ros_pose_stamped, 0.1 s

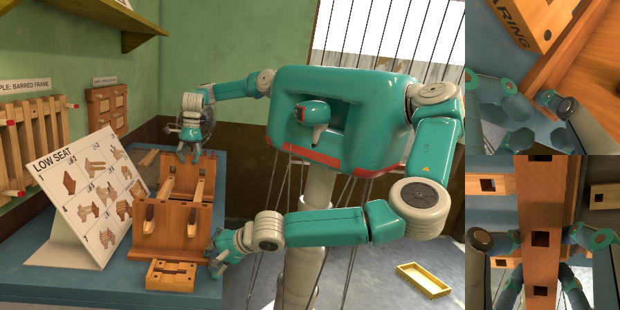R 346 -352 163, 6 7 -100, -99 -11 -7, 38, tips 0 -25 122, 27 0 123, 0 27 123, -26 0 122. L 492 -7 30, 20 -71 -68, 81 -27 52, 6, tips 0 0 123, 19 0 91, 0 -19 91, -19 0 91. Base. Camera 865 456 505, -64 -70 -31, -76 65 10
right_pose: {position: {x: 0.3462, y: -0.3521, z: 0.1629}, orientation: {x: -0.744, y: 0.667, z: 0.000, w: 0.046}}
right_gripper: {position: 0.0384}
right_thumb: {thumb_x: 0.0000, thumb_y: -0.0253, thumb_z: 0.1217}
right_index: {index_x: 0.0269, index_y: 0.0000, index_z: 0.1226}
right_middle: {middle_x: 0.0000, middle_y: 0.0265, middle_z: 0.1228}
right_ring: {ring_x: -0.0259, ring_y: 0.0000, ring_z: 0.1215}
left_pose: {position: {x: 0.4916, y: -0.0070, z: 0.0300}, orientation: {x: 0.789, y: 0.465, z: -0.101, w: 0.389}}
left_gripper: {position: 0.0057}
left_thumb: {thumb_x: 0.0000, thumb_y: 0.0000, thumb_z: 0.1233}
left_index: {index_x: 0.0194, index_y: 0.0000, index_z: 0.0909}
left_middle: {middle_x: 0.0000, middle_y: -0.0191, middle_z: 0.0908}
left_ring: {ring_x: -0.0194, ring_y: 0.0000, ring_z: 0.0909}
base: {forward: 0.0000, left: 0.0000, turn_left: 0.000}

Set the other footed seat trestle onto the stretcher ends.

right_pose: {position: {x: 0.3470, y: -0.3511, z: 0.1466}, orientation: {x: -0.743, y: 0.667, z: 0.001, w: 0.046}}
right_gripper: {position: 0.0239}
right_thumb: {thumb_x: 0.0000, thumb_y: -0.0034, thumb_z: 0.1101}
right_index: {index_x: -0.0079, index_y: 0.0010, index_z: 0.1006}
right_middle: {middle_x: 0.0020, middle_y: -0.0084, middle_z: 0.0998}
right_ring: {ring_x: 0.0052, ring_y: 0.0010, ring_z: 0.1054}
left_pose: {position: {x: 0.4918, y: -0.0070, z: 0.0283}, orientation: {x: 0.790, y: 0.465, z: -0.100, w: 0.388}}
left_gripper: {position: 0.0061}
left_thumb: {thumb_x: 0.0000, thumb_y: 0.0012, thumb_z: 0.1242}
left_index: {index_x: 0.0187, index_y: 0.0000, index_z: 0.0916}
left_middle: {middle_x: 0.0000, middle_y: -0.0196, middle_z: 0.0912}
left_ring: {ring_x: -0.0187, ring_y: 0.0000, ring_z: 0.0916}
